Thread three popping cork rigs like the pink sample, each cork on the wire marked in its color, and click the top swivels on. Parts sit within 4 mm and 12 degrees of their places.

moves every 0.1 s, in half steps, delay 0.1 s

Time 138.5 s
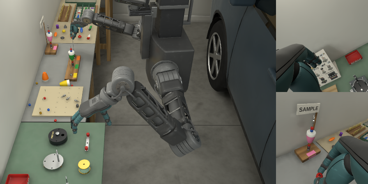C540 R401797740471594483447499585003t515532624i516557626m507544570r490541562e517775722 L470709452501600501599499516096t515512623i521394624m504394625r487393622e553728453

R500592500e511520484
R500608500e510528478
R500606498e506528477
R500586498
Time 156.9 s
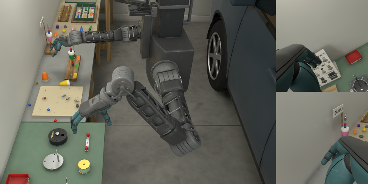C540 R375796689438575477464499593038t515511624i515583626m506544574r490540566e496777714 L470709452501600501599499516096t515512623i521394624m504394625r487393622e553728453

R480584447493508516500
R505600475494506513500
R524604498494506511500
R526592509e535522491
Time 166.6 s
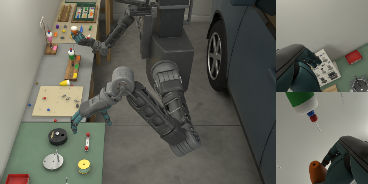C540 R408783731434442547453483413022t516521624i515571626m506544565r490542557e508742735 L470709452501600501599499516096t515512623i521394624m504394625r487393622e553728453

R495516527526500497500t500508498
R490510520518502499500
R488504512510502498500
R493502505504500499500
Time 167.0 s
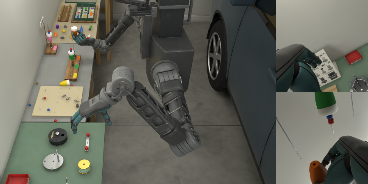C540 R407786736433436537453499412022t516521624i515571626m506544565r490542557e508744735 L470709452501600501599499516096t515512623i521394624m504394625r487393622e553728453

hold
R500500500
hold
hold
R494500503
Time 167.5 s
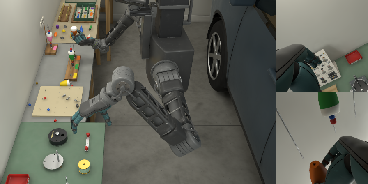C540 R407786736433435536453500412021t516521624i515571626m506544565r490542557e508745734 L470709452501600501599499516096t515512623i521394624m504394625r487393622e553728453

R487502506
R479504508
R477508508
R483508507
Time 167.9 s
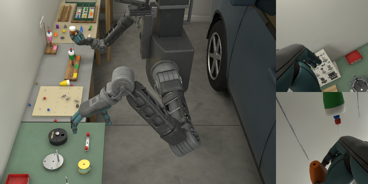C540 R403786738433435536453500412021t516521624i515571626m506544565r490542557e507747734 L470709452501600501599499516096t515512623i521394624m504394625r487393622e553728453

R492510503
R498510500
R500512500
R500514500
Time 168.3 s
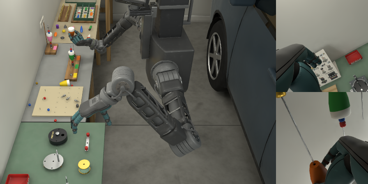C540 R402788738433435536453500412021t516521624i515571626m506544565r490542557e506750733 L470709452501600501599499516096t515512623i521394624m504394625r487393622e553728453

R500514500
hold
hold
hold
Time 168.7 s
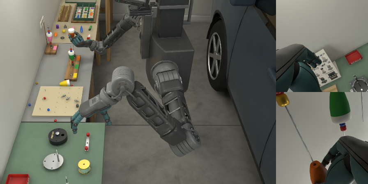C540 R402791738433435536453500412022t515521624i515571626m506544565r490542557e506753732 L470709452501600501599499516096t515512623i521394624m504394625r487393622e553728453

R500512500499500496500
R502524500497500492500
R504536499490500481500
R504540499484500470500
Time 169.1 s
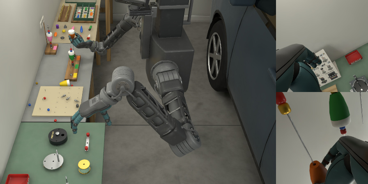C540 R402794738430439537453500412022t515521624i515571626m506544565r490542557e506753732 L470709452501600501599499516096t515512623i521394624m504394625r487393622e553728453

R502540500481500465500
R502540498481500465500
R502540498479500465500
R502540500479500465500
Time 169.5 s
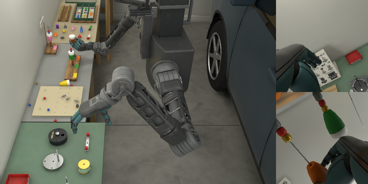C540 R402803738418463544453500412021t515521624i515570626m506544565r490542557e508748734 L470709452501600501599499516096t515512623i521394624m504394625r487393622e553728453

R502540500481500465500
R502538500482500467500
R500530500485500472500
R500524500488500478500
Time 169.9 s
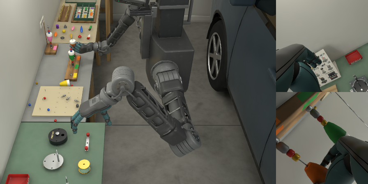C540 R402813738412489547453500412021t515522624i515570626m506544565r490542557e508743735 L470709452501600501599499516096t515512623i521394624m504394625r487393622e553728453

R500516500494500487500
R500510500497500492500
Rt500507499i501492498
hold
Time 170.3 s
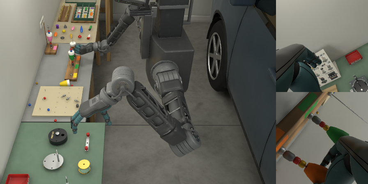C540 R402816738412499547453500412021t515522624i515570626m506544565r490542557e508741735 L470709452501600501599499516096t515512623i521394624m504394625r487393622e553728453

hold
Rt499504500i500496500
Rt500501500i500500501
Rt500498500i500502500
